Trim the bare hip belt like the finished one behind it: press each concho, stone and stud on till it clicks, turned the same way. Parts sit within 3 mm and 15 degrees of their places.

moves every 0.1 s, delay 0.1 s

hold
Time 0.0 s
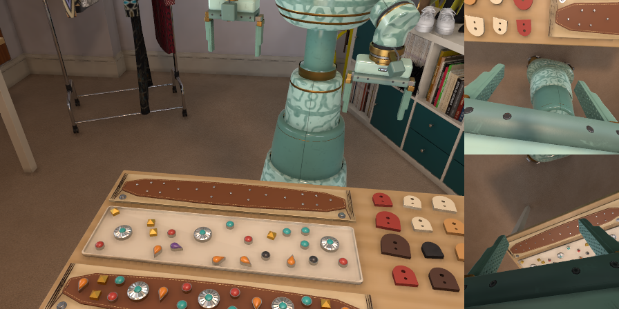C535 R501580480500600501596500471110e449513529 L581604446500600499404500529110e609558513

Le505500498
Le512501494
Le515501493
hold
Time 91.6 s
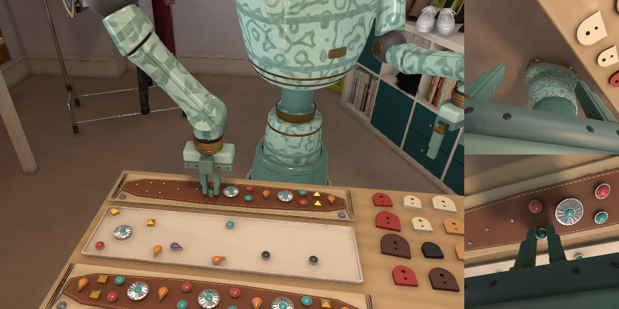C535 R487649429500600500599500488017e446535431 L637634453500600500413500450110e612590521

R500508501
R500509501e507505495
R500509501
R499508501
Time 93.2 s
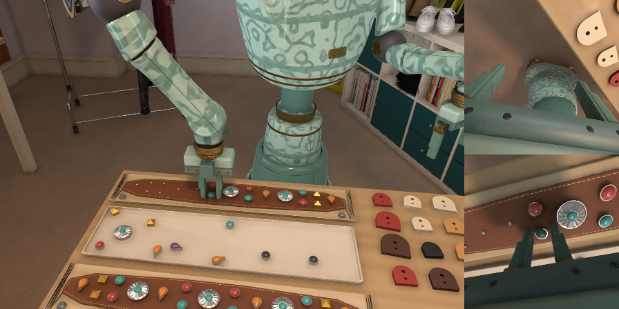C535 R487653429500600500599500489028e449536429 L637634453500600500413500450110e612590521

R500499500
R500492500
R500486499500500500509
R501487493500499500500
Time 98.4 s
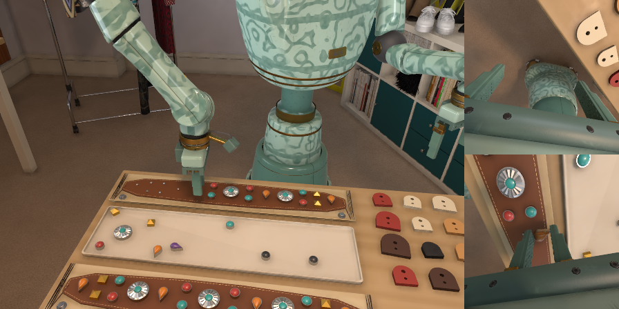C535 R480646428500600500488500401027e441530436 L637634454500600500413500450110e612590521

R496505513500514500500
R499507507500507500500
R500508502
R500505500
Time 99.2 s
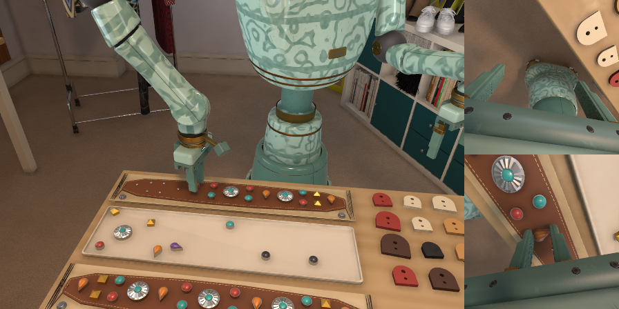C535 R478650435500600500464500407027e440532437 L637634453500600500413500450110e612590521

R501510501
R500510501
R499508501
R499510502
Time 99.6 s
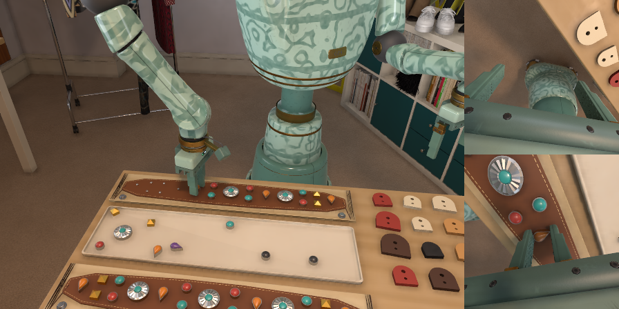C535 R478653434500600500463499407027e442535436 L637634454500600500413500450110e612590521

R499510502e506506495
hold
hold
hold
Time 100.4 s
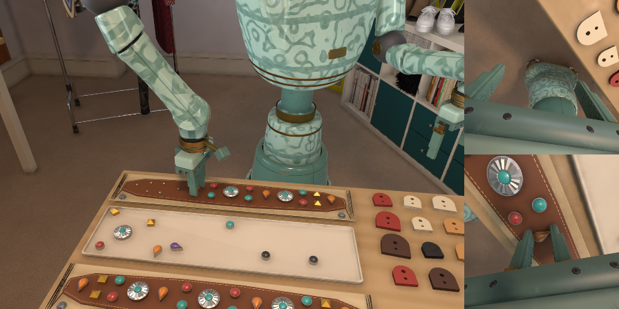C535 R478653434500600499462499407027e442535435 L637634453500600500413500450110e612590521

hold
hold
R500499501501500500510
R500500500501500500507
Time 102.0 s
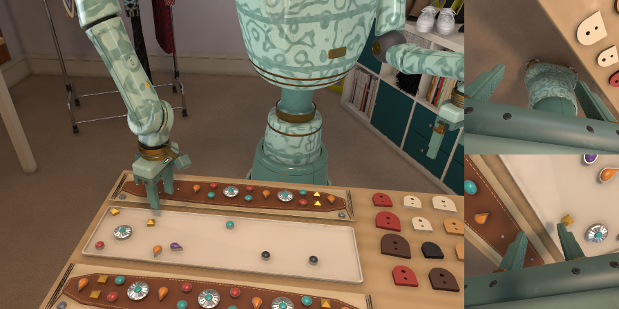C535 R458646416500600500459500409048e437525439 L637634453500600500413500450110e612590521

R463502468500502501500
R465504470500502501500
R475507477
R485508487500501500500
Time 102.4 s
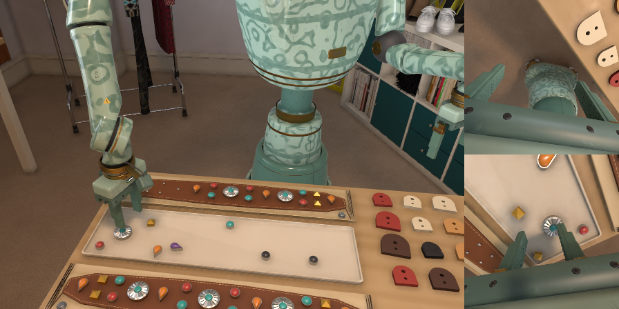C535 R443647402500600500456500410048e439528437 L637634453500600500413500450110e612590521

R493506494
hold
hold
hold
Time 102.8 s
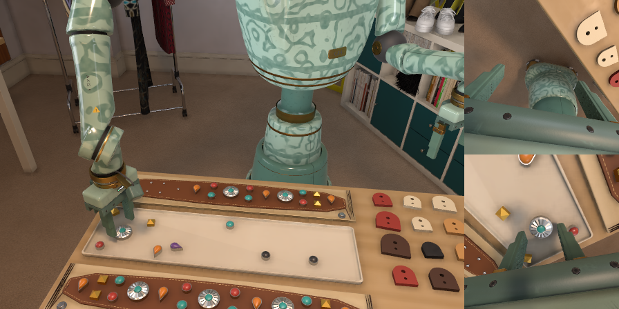C535 R440650399500600500455500411048e441532436 L637634453500600500413500450110e612590521

hold
R500504501
R499509502
R500511502
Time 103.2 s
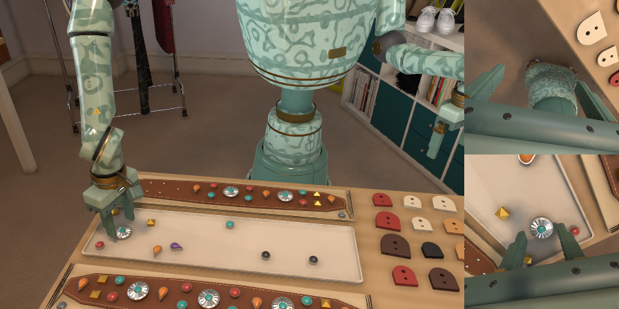C535 R440651399500600500455500411048e442532435 L637634453500600500413500450110e612590521

R500511501
R500507500
hold
hold
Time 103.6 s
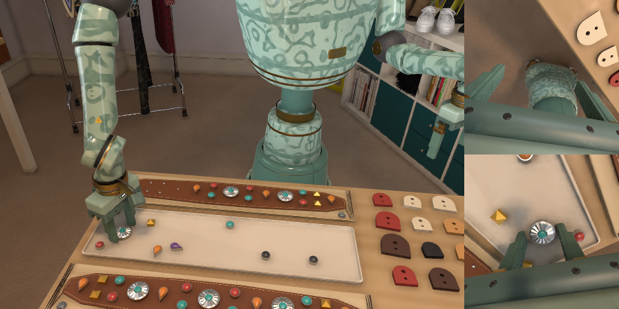C535 R440655400500600500455500411048e443536435 L637634453500600500413500450110e612590521

R500499500500500500460
R500499500500500500460
R500499500500500500460
hold
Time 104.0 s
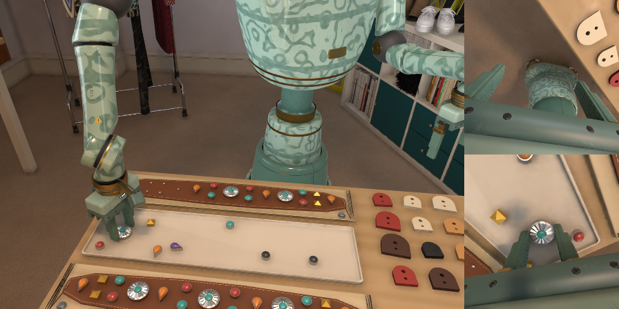C535 R440655400500600500455500411038e443536435 L637634453500600500413500450110e612590521

R500498500
R500489500
R501481501
R505480507500501500500
R510484513500502500500
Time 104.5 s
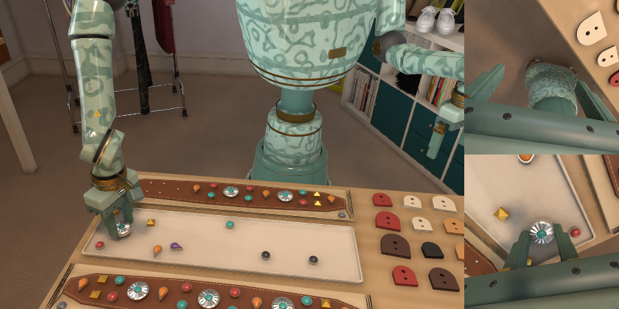C535 R440650399500600500455500411038e441532436 L637634453500600500413500450110e612590521

R517489523500503500500
R523494531500504500500
R526496536500505499500
R527497536500505499500
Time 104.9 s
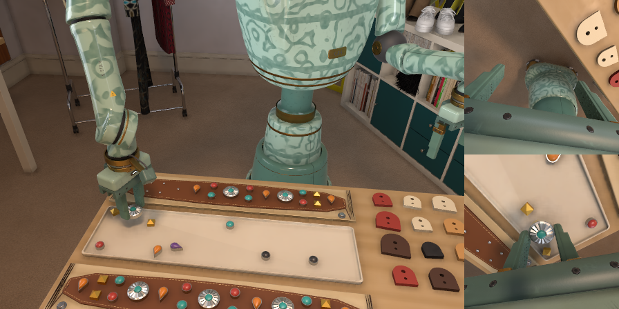C535 R447645409499600500451499413038e437525439 L637634453500600500413500450110e612590521

R526499535500505500500
R527501536501505500500
R526502535500505499500
R524503532500505499500
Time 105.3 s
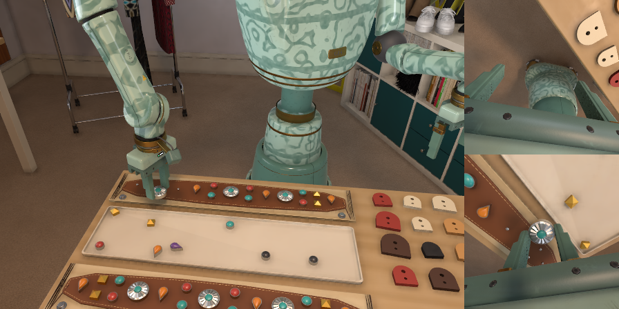C535 R457645423499600500446499416038e435523442 L637634453500600500413500450110e612590521

R518505524500504500500
R511507515
R505508507501501500500
R501508502
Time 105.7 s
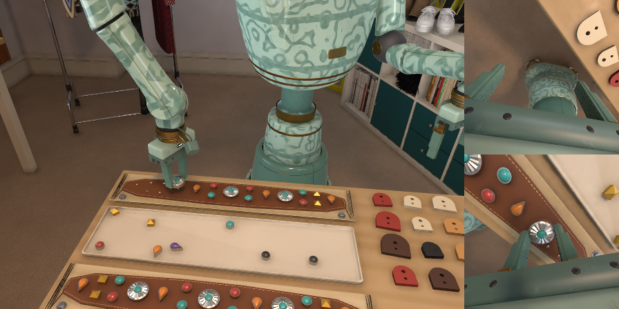C535 R466647435500600500441500419038e436526441 L637634454500600500413500450110e612590521

R499505500
R500502500
hold
hold
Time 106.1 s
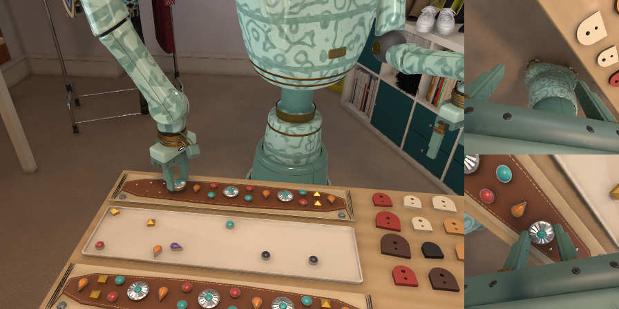C535 R466650436500600500440500420038e437528440 L637634453500600500413500450110e612590521

R499503500
R499507500
R499509501
R499509501
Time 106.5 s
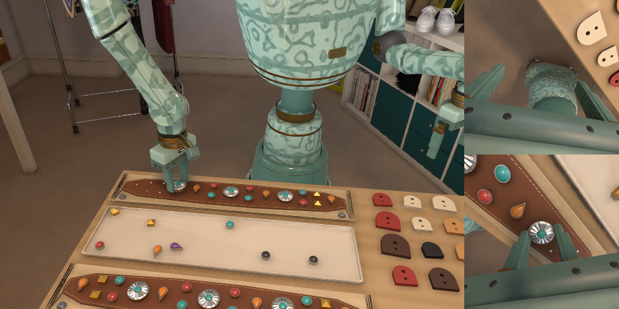C535 R466651436500600500440500420038e438529439 L637634453500600500413500450110e612590521

R500508501
R500510501
hold
hold
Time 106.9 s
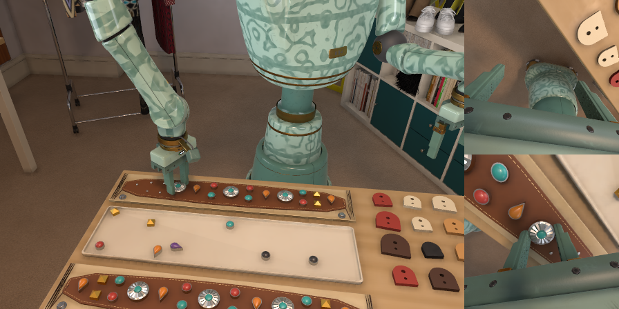C535 R466653436500600500440500420038e438531439 L637634454500600500413500450110e612590521

hold
R500504501
R500499500
R500497501
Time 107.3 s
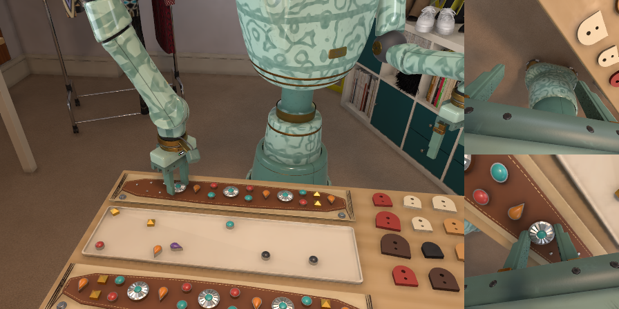C535 R466653436500600500440500420038e438531439 L637635454500600500413500450110e612590521

hold
hold
hold
R500499500500500500510
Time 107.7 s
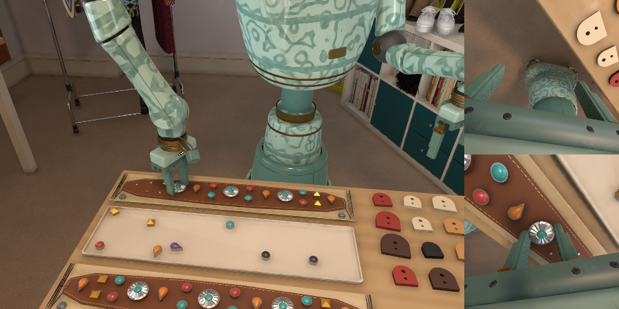C535 R466653436500600500440500420038e438531439 L637634453500600500413500450110e612590521

R500500500500500500507
hold
R500499500
R500492500
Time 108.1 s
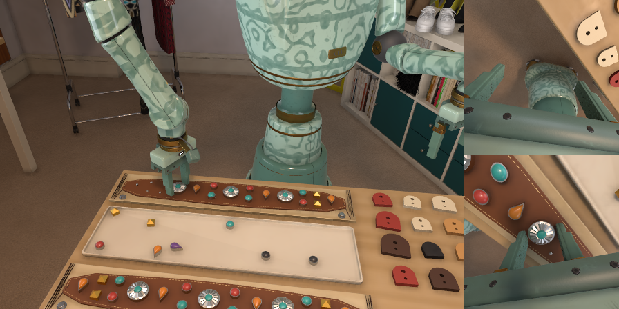C535 R466653436500600500440500420045e438531439 L637634454500600500413500450110e612590521

R501485499500501500482
R506485495499503500500
R512489490499505500500
R521494481500509500500
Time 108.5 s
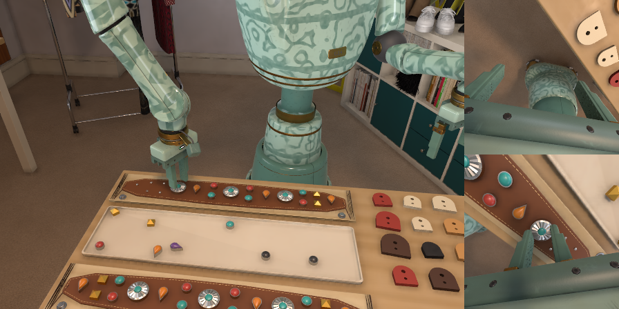C535 R467648435500600500439500421027e437527440 L637634454500600500413500450110e612590521

R529497473500513500500
R532498470500514500500
R533499470500515500500
R533500471500515500500
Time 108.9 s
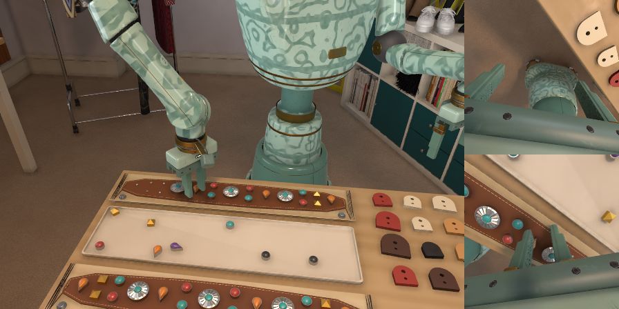C535 R480646423500600500424500435027e440530437 L637634453500600500413500450110e612590521

R533501470500515500500e520514482
R532502471500514500500
R530503472499513500500
R521506481499510500500
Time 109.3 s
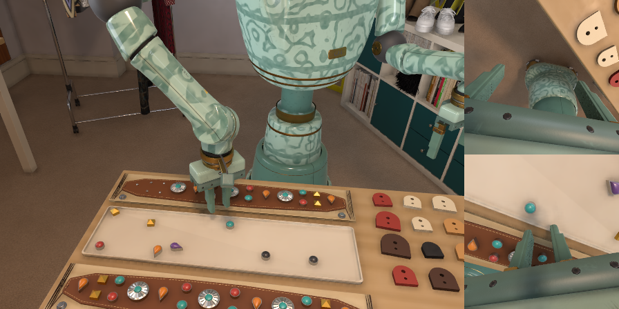C535 R495647411500600500412500453027e449537429 L637634453500600500413500450110e611590521

R513507489500506500500
R506505495
hold
hold
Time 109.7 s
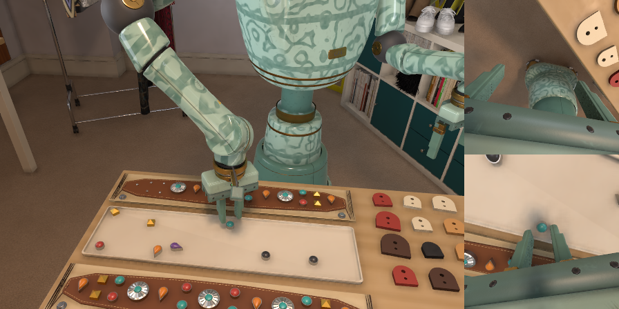C535 R500649406500600501408500460027e454541426 L637634453500600500413500450110e611590521

hold
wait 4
R499504501
R499509501
R500512500
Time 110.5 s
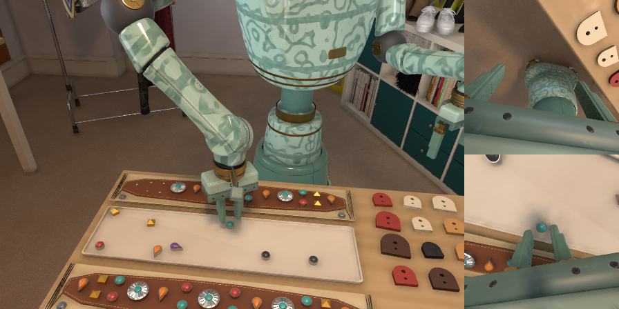C535 R500650406500600500408500460027e455542426 L637634453500600500413500450110e611590521

R500511500
R500506501
hold
R500500500
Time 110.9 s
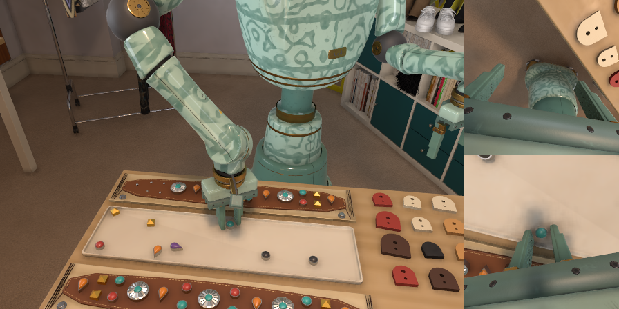C535 R500654406500600500408500460027e456545426 L637634453500600500413500450110e611590521

R500500500500500500473
hold
hold
hold
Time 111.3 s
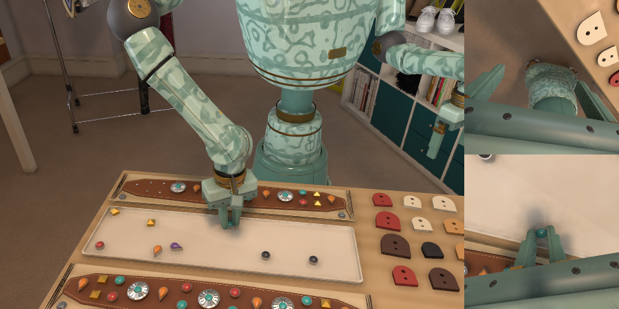C535 R500654406500600500408500460017e457545426 L637634453500600500413500450110e611590521

R500498500
R500489500
R499481501
R493481506
R485485513
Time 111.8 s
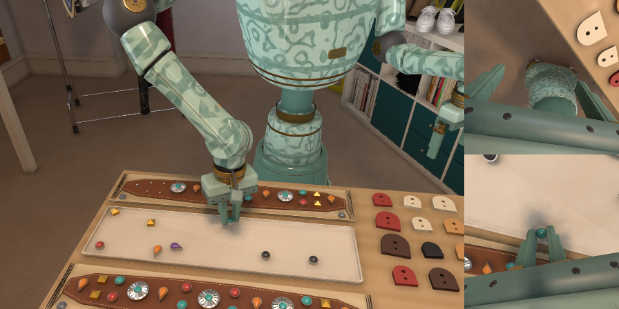C535 R500650406500600500408500460017e454542426 L637634453500600500413500450110e611590521

R473490523
R462494532
R458496536
R457497536
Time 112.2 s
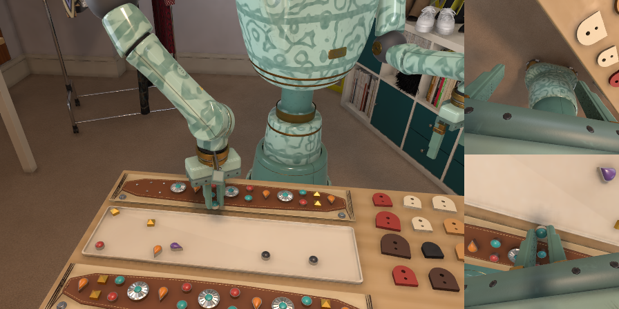C535 R491646413500600500408500460017e445535432 L637634453500600500413500450110e612590521

R458499535
R458501536500500500500
R459502536
R462502533
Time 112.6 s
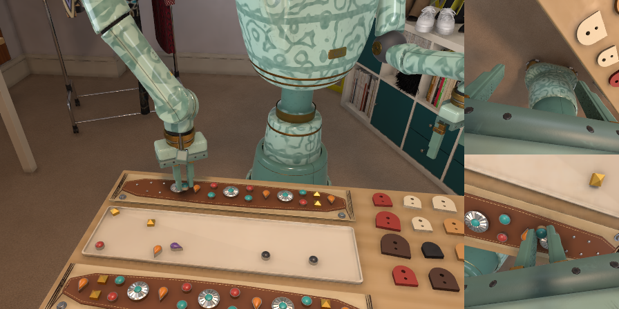C535 R469645431500600500408500460017e436526440 L637634453500600500413500450110e612590521

R472504524
R483506514
R492508507
R498509502
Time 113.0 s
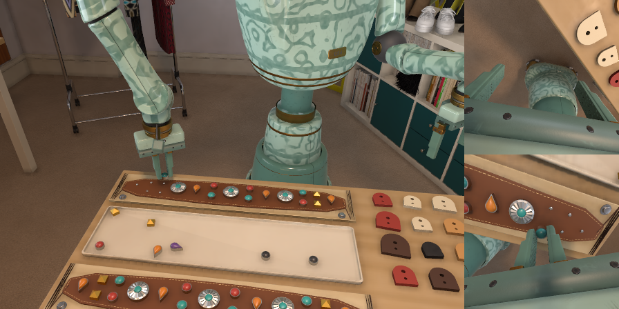C535 R457647441500600500408500460017e434523443 L637634454500600500413500450110e612590521

R500506500
hold
hold
hold
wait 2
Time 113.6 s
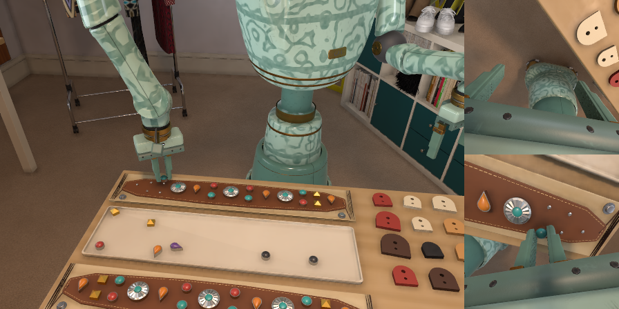C535 R456650442500600500408500461017e435525443 L637634453500600500413500450110e611590521

R500499499
hold
hold
hold
R500504501
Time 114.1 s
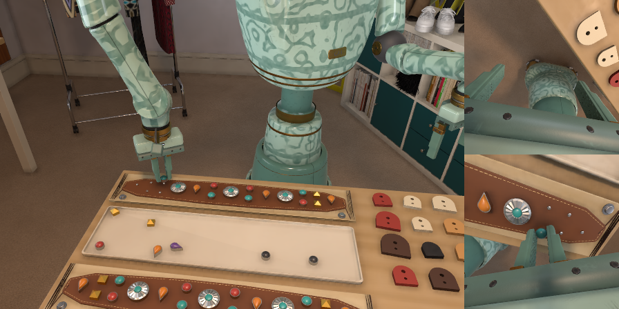C535 R456650442500600500408500461017e435525443 L637634453500600500413500450110e611590521

R500508501
R500510501
R500510501
R500508501
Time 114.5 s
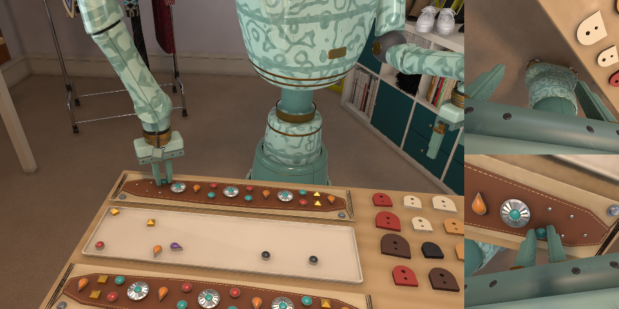C535 R456653442500600500408500460017e436528442 L637634453500600500413500450110e611590521

R501509501
R501510501
hold
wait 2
R500504501
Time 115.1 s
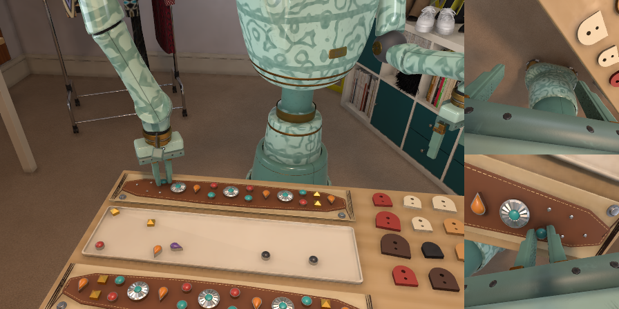C535 R456653442499600499408499461018e436528442 L637635454500600500413500450110e612590521

R500499501
R500498501
hold
hold
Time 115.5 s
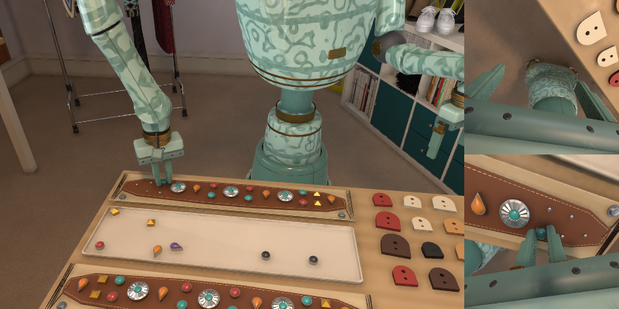C535 R456653442500600500408500460018e436528442 L637634453500600500413500450110e611590521

R500499501500500500510
R500500500500500500507
hold
R501499500
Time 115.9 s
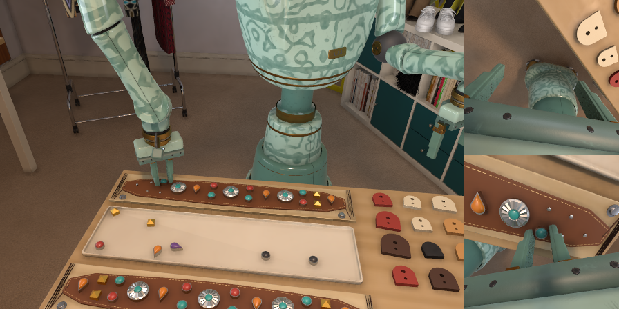C535 R456653442500600499408499460025e436528442 L637634454500600500413500450110e611590521

R501492500
R499485499
R496486494500502500500
R493490485500505500503
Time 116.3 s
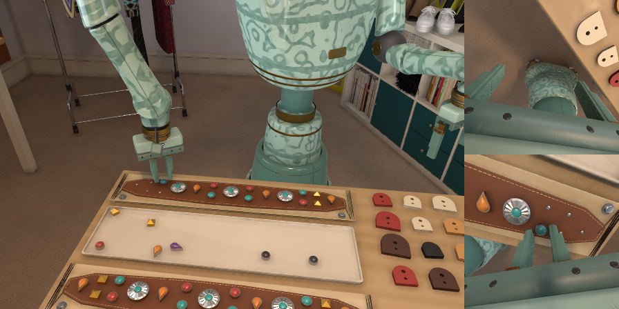C535 R456650442500600500408499460025e435525443 L637634453500600500413500450110e611590521

R487494473500508500500
R480496463500510500500
R479498459500512500500
R479498458500512500500
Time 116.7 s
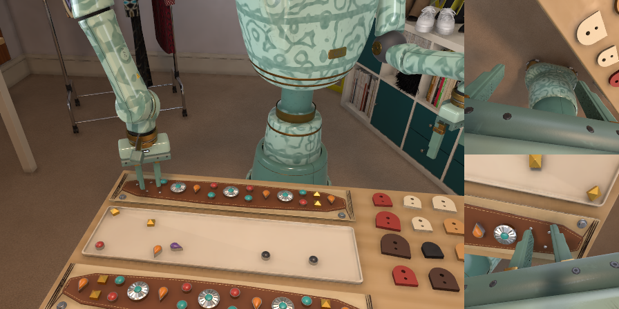C535 R449647428499600500404499473028e434522443 L637634453500600500413500450110e611590521

R479499459500512500500
R478499458500512500500
R479500458500512500500
R479501460500512500500
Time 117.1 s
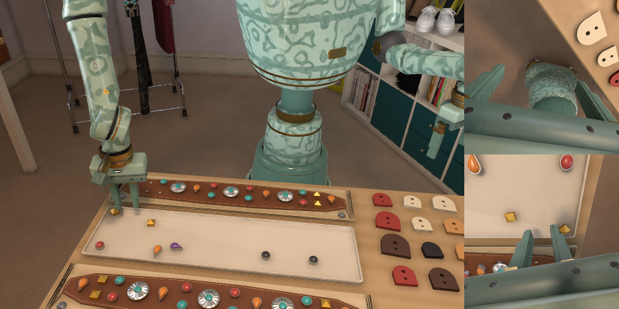C535 R440646409500600500400500491028e436525441 L637634454500600500413500450110e611590521

R480503461500512500500
R481504463500511501500
R485506473499508501500
R491508484499505501500
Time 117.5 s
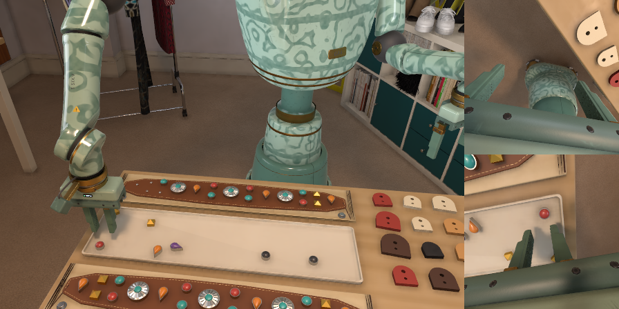C535 R432648393501600500400501508028e441534437 L637634453500600500413500450110e611590521

R496505493
R498501498
R499500500500500500500
R500500501
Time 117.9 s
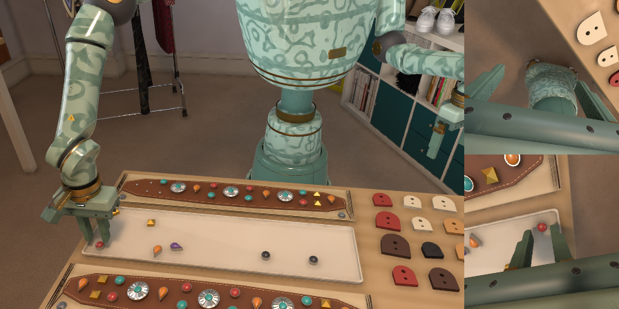C535 R431649390500600500401500511028e444539435 L637634453500600500413500450110e611590521

hold
R500500501
R499504500
R499509500
R500512500
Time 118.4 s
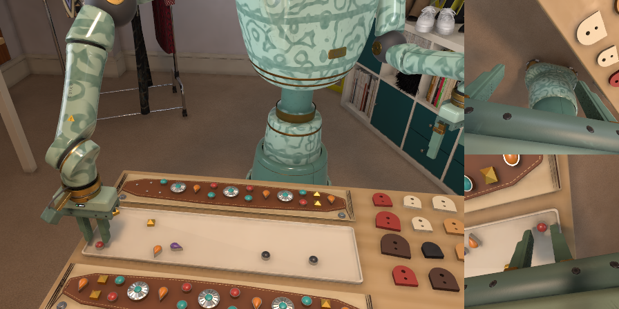C535 R430650390500600500401500511028e445540435 L637634454500600500413500450110e611590521

R500511500
R500507500
hold
hold
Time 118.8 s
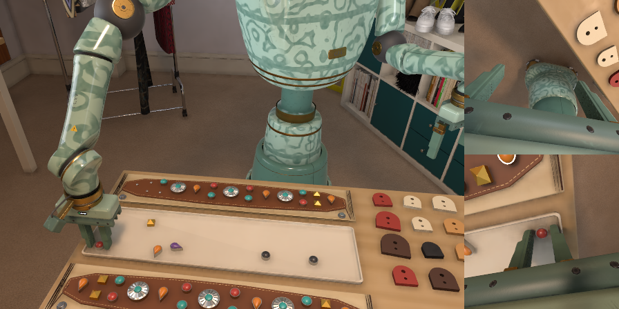C535 R431655389500600500401500511028e448546434 L637634453500600500413500450110e611590521

R499499501500500500473
hold
R500500500
hold
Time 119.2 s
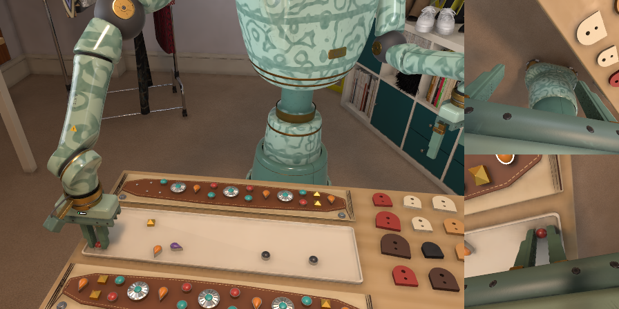C535 R430655390500600500401500511018e448546435 L637634453500600500413500450110e611590521

R500498500
R500489500
R501481501
R505480507500499500500
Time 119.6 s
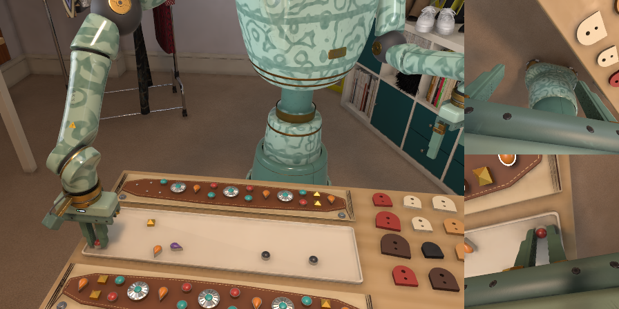C535 R430652389500600500401500511017e447543435 L637634453500600500413500450110e611590521

R509484515500497500500
R516489526500494500500
R523493537500491499500
R526495542500490499500
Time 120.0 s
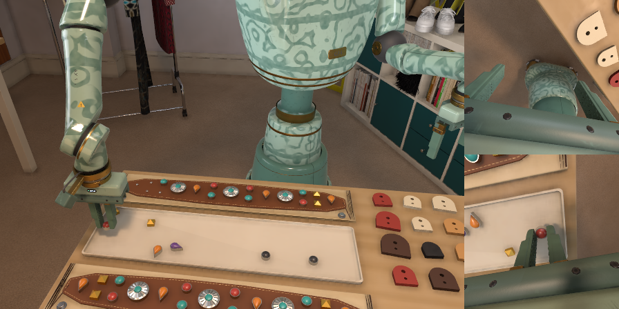C535 R435646398499600500400499505017e440531438 L637634453500600500413500450110e611590521

R526497543500490499500
R526499543501490499500
R526501543501490500500
R525502541500491500500
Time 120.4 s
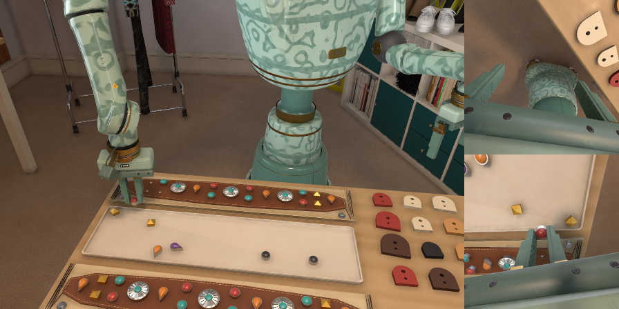C535 R446645417500600500401500489017e435523442 L637634453500600500413500450110e612590521

R523503538500492499500
R517505529501493499500
R510507517500496500500
R505509508500498500500
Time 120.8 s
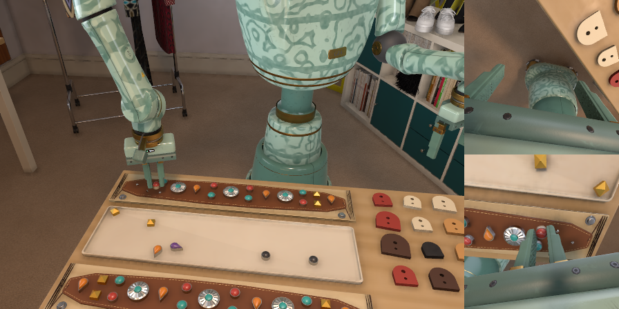C535 R454647432500600500403500478017e434522443 L637634454500600500413500450110e611590521

R501509503
hold
R500501500
R500500500
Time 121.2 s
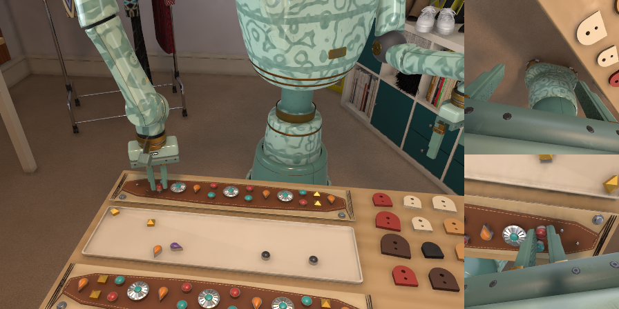C535 R455650433500600500403500477017e435525442 L637634453500600500413500450110e611590521

hold
R500500500
R500503500
R500507500
R500510500
